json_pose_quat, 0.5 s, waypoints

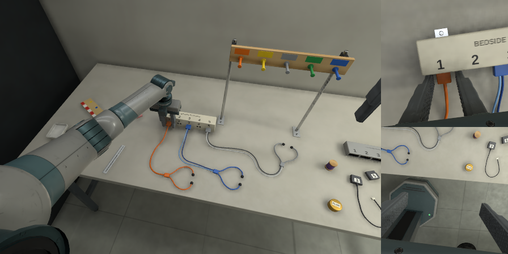R 483 -295 509, 0 0 -100, 0 -100 0, 128. L 728 294 30, 10 0 -99, 6 -100 0, 38. Camera 130 19 808, 61 17 -78, 27 -96 0
{"right": {"position": [0.483, -0.295, 0.509], "rotation": [0.000, 1.000, 0.000, -0.001], "gripper": 0.128}, "left": {"position": [0.728, 0.294, 0.030], "rotation": [0.001, -0.998, -0.030, -0.051], "gripper": 0.038}}

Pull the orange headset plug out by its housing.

{"left": {"rotation": [0.001, -0.998, -0.030, -0.052], "gripper": 0.000}}
